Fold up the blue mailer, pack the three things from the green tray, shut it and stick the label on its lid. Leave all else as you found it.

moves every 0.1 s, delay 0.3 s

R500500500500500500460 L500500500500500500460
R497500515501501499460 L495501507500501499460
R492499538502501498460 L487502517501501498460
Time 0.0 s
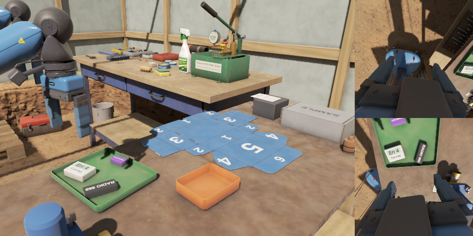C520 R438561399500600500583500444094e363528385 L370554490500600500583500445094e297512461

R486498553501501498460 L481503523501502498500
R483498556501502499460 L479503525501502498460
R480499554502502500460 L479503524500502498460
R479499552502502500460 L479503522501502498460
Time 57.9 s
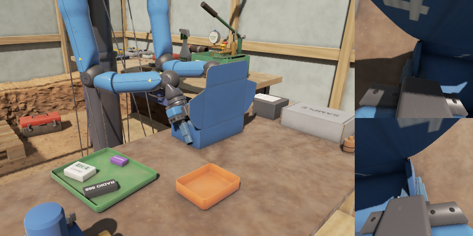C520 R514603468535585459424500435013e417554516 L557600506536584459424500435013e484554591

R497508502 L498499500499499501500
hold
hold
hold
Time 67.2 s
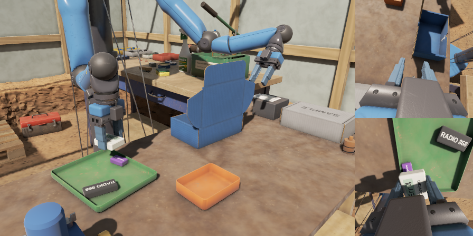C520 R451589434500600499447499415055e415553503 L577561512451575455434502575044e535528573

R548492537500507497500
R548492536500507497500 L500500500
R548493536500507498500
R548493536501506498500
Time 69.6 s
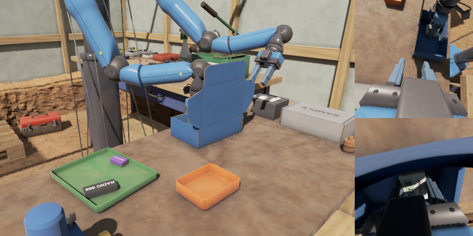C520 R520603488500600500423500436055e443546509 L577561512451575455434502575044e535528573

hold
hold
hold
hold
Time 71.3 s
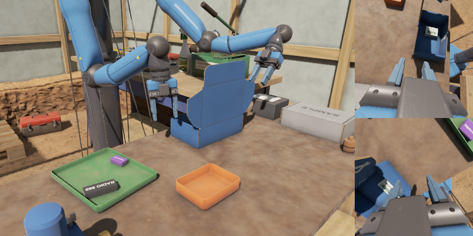C520 R488581466508600495402508483060e422553509 L577561512451575454434502575044e535528573

R463503451502530502500
R464504450502530502500
R467503448503530502500
R471503445503530502500
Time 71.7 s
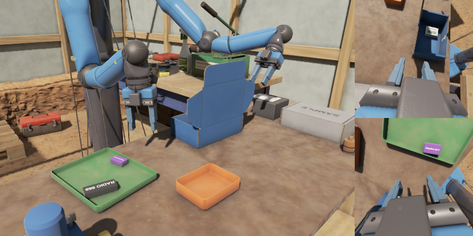C520 R472582445505600496404506528060e419552505 L577561512451575454434502575044e535528573

R475503444503529502500
R480502443502529501500
R484502445500527501500
R489502456499518501500
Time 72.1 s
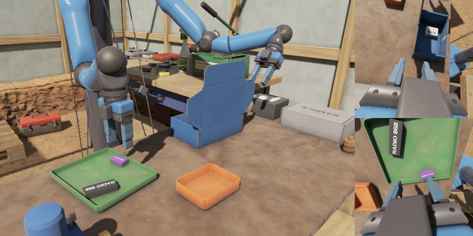C520 R459584422501600499426501567060e421549492 L577561512451575454434502575044e535528573

R492502470499508500500
R495504483
R498507492
R500505497
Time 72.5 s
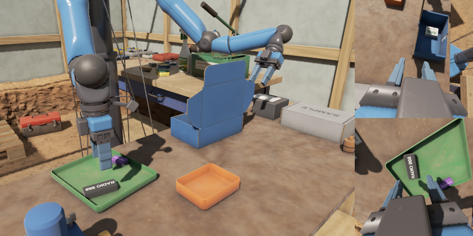C520 R453585403500600501449499586060e423541475 L577561512451575455434502575044e535528573

hold
hold
hold
R497507502500500500497
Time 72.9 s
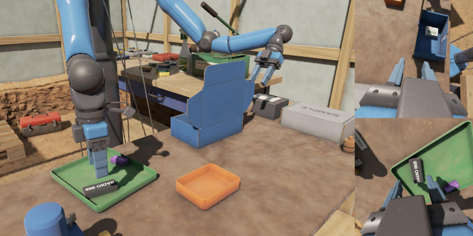C520 R452588398500600500451500587060e423539472 L577561512451575454434502575044e535528573

R494514503
R494517504500499500500
R496516503
R497517502
R498517501
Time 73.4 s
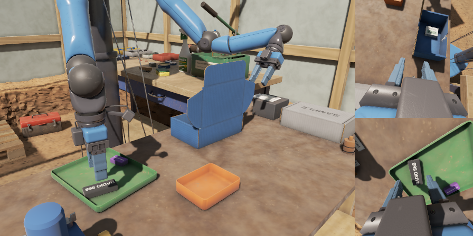C520 R451591399500600500451500587057e423540473 L577561512451575455434502575044e535528573

R499516501
R500514500
R500513500
R500511500
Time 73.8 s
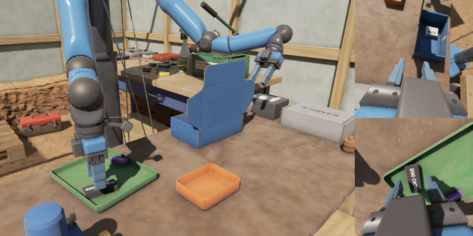C520 R450597399500600500450500587057e422541474 L577561512451575454434502575044e535528573

R500507500
R500502500
hold
R500499501500499500497
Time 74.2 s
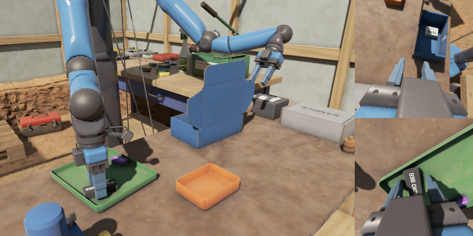C520 R449604400500600501450500587057e422541474 L577561512451575455434502575044e535528573

hold
hold
R499500500500500500497
hold
